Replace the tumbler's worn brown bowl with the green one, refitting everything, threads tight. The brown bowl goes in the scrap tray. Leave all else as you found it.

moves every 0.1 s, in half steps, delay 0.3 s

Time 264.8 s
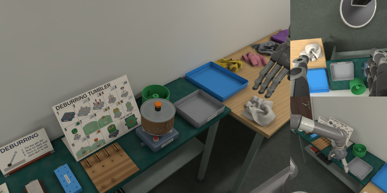C540 R634650452500600500413500450152t500408676i530590678m500590678r470590678e629548358

hold
B504500500
B514500500
B526500500
B538500500
B549500500
B556500499
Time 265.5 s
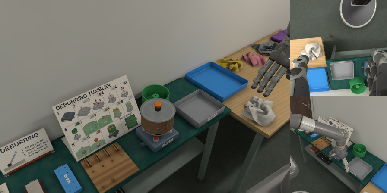C540 R632650455500600500413500450152t500408676i530590678m500590678r470590678e628548361

B560500499
B561500500
B559500500
B553500500
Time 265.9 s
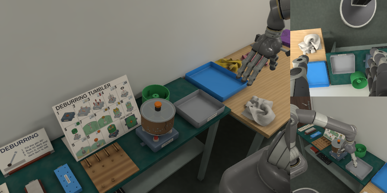C540 R621650475500600500413500450152t500408676i530590678m500590678r470590678e618548378

B545500500
B536500500
B524500499
B511500500
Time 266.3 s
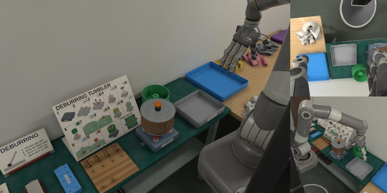C540 R608651497500600500413500450152t500408676i530590678m500590678r470590678e605548401

hold
hold
hold
hold
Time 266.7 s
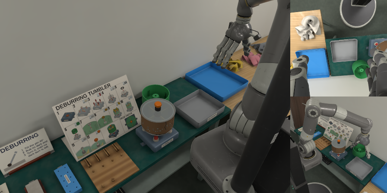C540 R604651505500600500413500450152t500408676i530590678m500590678r470590678e599548411

hold
hold
Ri500502499r500502499
Ri500509496r500509496
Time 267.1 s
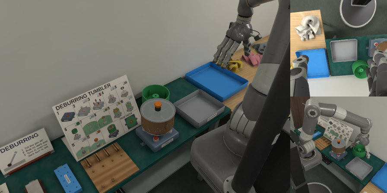C540 R604650504500600500413500450152t500408676i530590678m500590678r470590678e599548411

Ri500517491r500517491
Ri500523488r500523488
Ri500519488r500519488
Ri500516489r500516489
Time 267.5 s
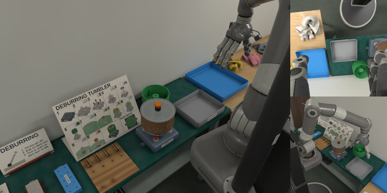C540 R604650504500600500413500450152t500408676i530595676m500590678r470595676e599548411

Ri500510491r500510491
Ri500511490r500511490
Ri500508493r500508493
R487502494500502500500t500507500i500505495m500494500r500505495
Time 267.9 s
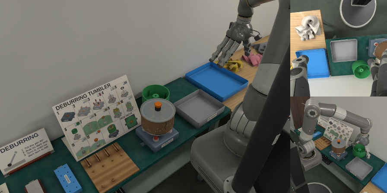C540 R604650504500600500413500450152t500407676i530617664m500590678r470617664e599548411

R455506483500504500500t500512500m500488500
R420508471500508500500t500511500m500489500
R396510462500516500500t500509499m500490499
R388514457500526500500t500508499m500490499
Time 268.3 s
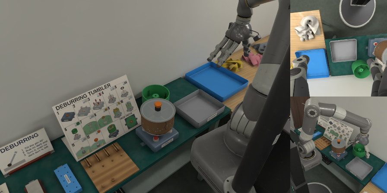C540 R602651503500600500413500452151t500411677i530623658m500586679r470623658e599548410

R386516454500534500500t500507500m500489500
R385516455500540500500t500507500m500488500
R386516456498548501500t500507500m500488500
R387516458499552503500t500507500m500488500
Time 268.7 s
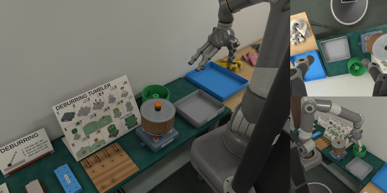C540 R579654494500600500406501466124t500423676i530624657m500571678r470624657e590546405

R391516458499554503500t500508500m500488500
R390518456499552503500t500508499m500488500
R388520457501546502500t500509500m500488500
R387522458500540500500t500509500m500488500e502506538
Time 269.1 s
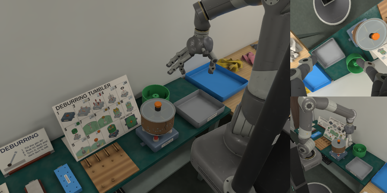C540 R553657485501600500400501503102t500431676i530625657m500557678r470625657e584545401

R387526458499532503500t500510500m500488500e502510555
R396528462499524503500t500510500m500488500e494514557
R419530469501514502500t500510500m500495500e489514551
R446528479501508502500t500511500m500495500
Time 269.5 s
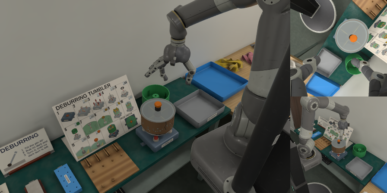C540 R528662475501600500407501536079t500440676i530625657m500542678r470625657e583546406

R476514491t500511500m500497500
Rt500512500
Rt500512500
Rt500504499i500499501m500492498r500499501
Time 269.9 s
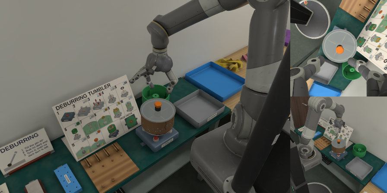C540 R512668469501600500411501546058t500452676i530625657m500534678r470625657e580549418

Rt500502500i500500501m500499500r500500501
R501502502500506500500t500504499m500496499
R502508503500524500500t500512497i500495504m500487496r500495504
R502514503500546500500t500503500i500499500m500503501r500499500
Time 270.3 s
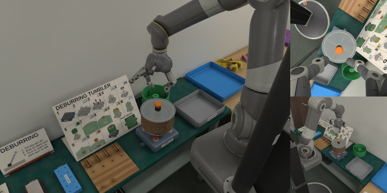C540 R512668469500600500411500546043t500462676i530624657m500529677r470624657e580549418

R501516502500572500500i500501499r500501499
R501514502500590500500
R501514502501596502500
R502516503501596502500
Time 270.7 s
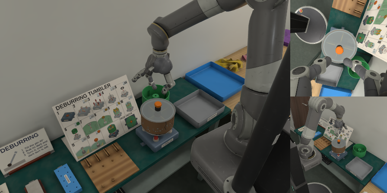C540 R512670469500600500426500568033t500468675i530622659m500525677r470622659e580549419

R502516503500596500500
R501514502500598500500
R501514502500598500500e493502504
R500516500500596500500
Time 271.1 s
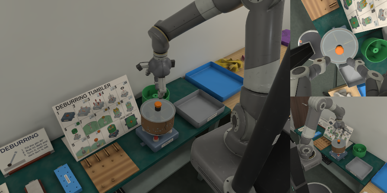C540 R512674470500600500491500600042t500466676i530625657m500531678r470625657e577549418

R501516502500596500500
R499516503500596500500
R500516500502598499500
R500516500502598499500
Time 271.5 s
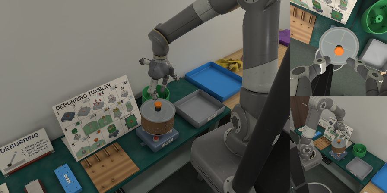C540 R513677470500600499562500578042t500466676i530625657m500531678r470625657e574550419

R500514500500598500500
R500516500500596500500
R500516500500588500500e493504504
R500516500502568499500
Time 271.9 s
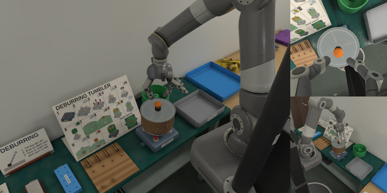C540 R512681471500600500599500513042t500466676i530625657m500531678r470625657e571550419

R503512501502544499500
R500506500500520500500
hold
hold
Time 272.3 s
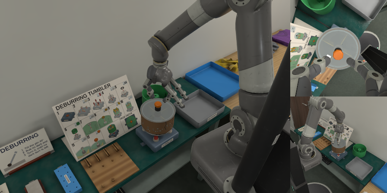C540 R513685471500600500589500455042t500466676i530625657m500531678r470625657e568551420

hold
R500520500
R500540500501500502500
R498544501
R498532501
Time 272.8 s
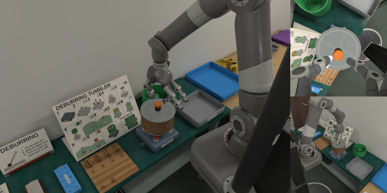C540 R513685471500600500587500451042t500466676i530625657m500531678r470625657e568551420

R501516497
R502504499
hold
hold
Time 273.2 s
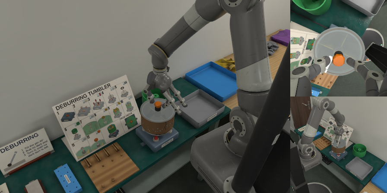C540 R512693471500600500587500451042t500466676i530625657m500531678r470625657e565554425

Rt500504500m500495500
Rt500505500m500494500
hold
Rt500505500m500494500
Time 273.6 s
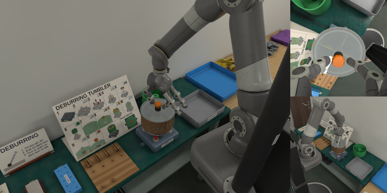C540 R512694471499600500587501451042t500466676i530625657m500531678r470625657e565554425

Rt500505499i500499501m500492498r500499501
Rt500514495i500494505m500477491r500494505
Rt500523491i500493506m500464483r500493506
Rt500524490i500492506m500464482r500492506
Rt500525490i500492506m500463482r500492506
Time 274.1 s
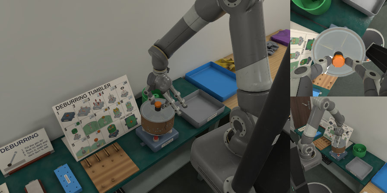C540 R512694471499600500587501451032t500470676i530624657m500525679r470624657e565554425

R500498500500496500500t500525490i500492506m500462482r500492506
R500498500500492500500t500526490i500492505r500492505
R500498500500486500500i500492505m500461481r500492505
R500498500500478500500i500492505r500492505
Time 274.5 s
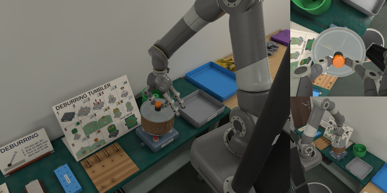C540 R512694471500600500587500451029t500472675i530614665m500524678r470614665e565554425

R500498500500464500500i500492505m500462482r500492505
R500498500500446500500t500525490i500492505r500492505
R500498500500422500500e515502514
R500498500500402500500
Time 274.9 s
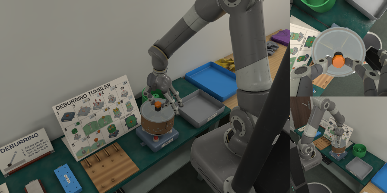C540 R512694471500600500593500464029t500472675i530605671m500524678r470605671e565554426

R500498500500394500500
R500498500500392500500e522504517
R500498500500394500500
R500498500500394500500
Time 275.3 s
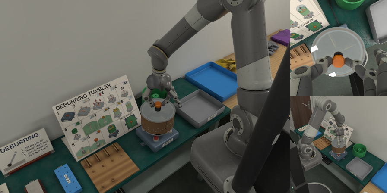C540 R512694471500600500596500526029t500472675i530598675m500524678r470598675e568555429

R500498500500394500500e526508520
R500498500500394500500
R500498500498394501500
R500498500498392501500
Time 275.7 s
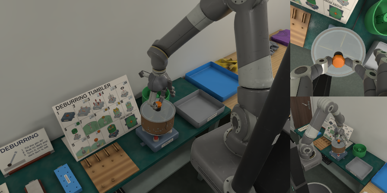C540 R512694471500600500546499589029t500472675i530598675m500524678r470598675e572556433

R500498500500392500500e527512526
R502498499500394500500
R502498499500394500500
R500498500500394500500
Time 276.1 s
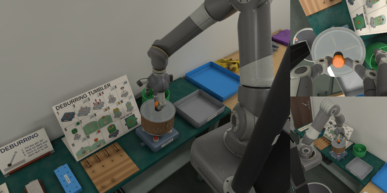C540 R512694471500600500465500594029t500472675i530598675m500524678r470598675e577558437

R500498500500394500500e526520529
R502498499500394500500
R502498499500396500500
R500498500499398498500
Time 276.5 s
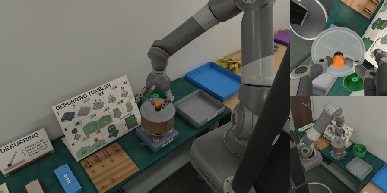C540 R512694471500600500407500537029t500472675i530598675m500524678r470598675e583561443

R502498499499398498500e523522526
R502498499500400500500
R502498499500402500500
R502498499500402500500e524528528
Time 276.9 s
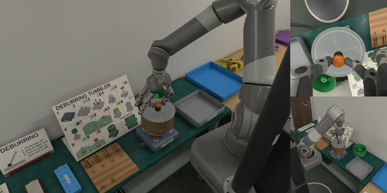C540 R512694471500600500409500459029t500472675i530598675m500524678r470598675e588566448

R502498499500402500500
R502498499500404500500e519524521
R502498499502424499500
R502498499500462500500
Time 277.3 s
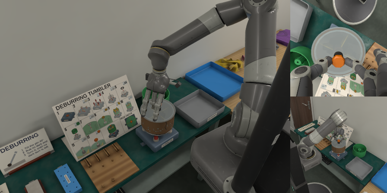C540 R512694471500600500464500407029t500472675i530598675m500524678r470598675e594571454

hold
hold
Rt500520493m500469487
R500498500502506499500t500508498m500488496
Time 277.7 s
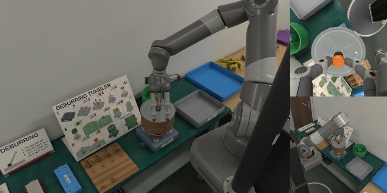C540 R512694471500600500508500400029t500472675i530598675m500524678r470598675e597575457

R500500500502510499500t500499500m500501500
R500500500500518500500t500498500m500502500
R501500497500554500500t500497500m500502500e468462466
R499500498500590500500t500496500m500503500e437432433
R497498499500604500500
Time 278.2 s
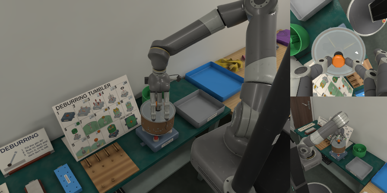C540 R512694471500600501504501400031t500471675i530598675m500526678r470598675e596574457

R498498501500604500500t500499500
R503500505500604500500
R501498502500606500500i500508496m500502500r500508496
R496498498501606502500i500515491r500515491
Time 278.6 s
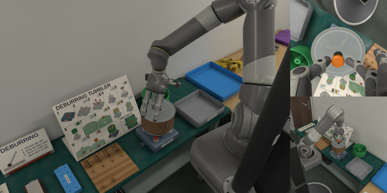C540 R512694470500600500448500415039t500467676i530598675m500529678r470598675e587564447

R500500500500606500500t500499500i500518488r500518488
R503500501500606500500i500515489r500515489
R501500502500606500500i500511491r500511491
R500500500500606500500i500508493r500508493
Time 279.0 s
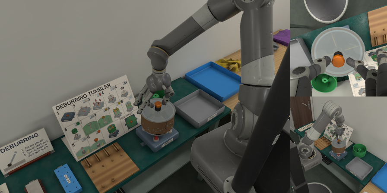C540 R512694471500600500402500480040t500467676i530605672m500531678r470605672e581560441

R500498500500606500500
R500500500500608500500i500503497r500503497e483492480
R500500500500606500500
R500500500500606500500i500501499r500501499
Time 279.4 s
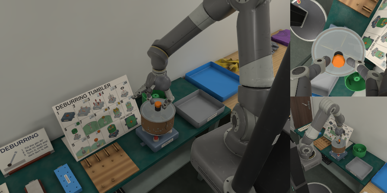C540 R512694471500600500419500559042t500466676i530621660m500531678r470621660e575557435

R500498500500606500500
R502498499500606500500
R502500499500608500500
R500500500502608499500e485496486
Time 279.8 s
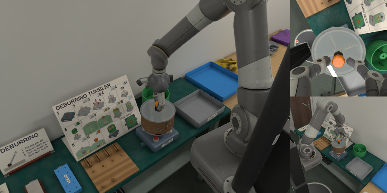C540 R512694471500600500490500600042t500466676i530624657m500531678r470624657e570556431

R500500500502606499500
R502500499500604500500
R502500499500602500500
R500500500500602500500
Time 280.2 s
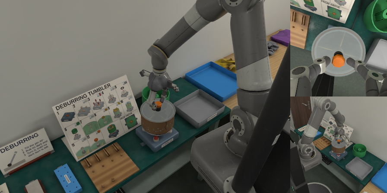C540 R512694471500600500568500574042t500466676i530624657m500531678r470624657e566554427

R499500498500600500500
R499500498500600500500
R500500500500602500500
R500500500500574500500
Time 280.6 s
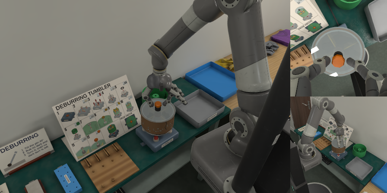C540 R512694471500600500600500502042t500466676i530624657m500531678r470624657e563554424

R500500500502530499500e500500500
hold
R500500500500500500500
R500500500m500499500
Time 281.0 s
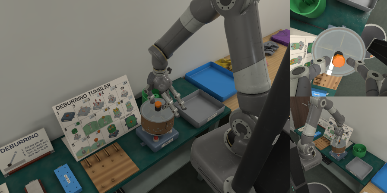C540 R512694471499600500577500437042t500466676i530624657m500531678r470624657e559553420

Rt500504500m500495500
hold
Rt500504500m500495500
Rt500504500m500495500
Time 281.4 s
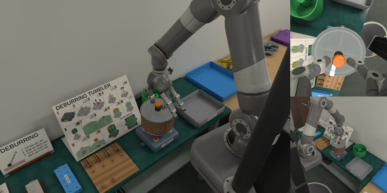C540 R512694471500600500575500434042t500466676i530624657m500531678r470624657e560553421

Rt500501500m500499500
Rt500509497i500498502m500484494r500498502
Rt500519493i500495504m500470487r500495504
Rt500526490i500493506m500460481r500493506
R500498500500472500500i500492506m500462482r500492506
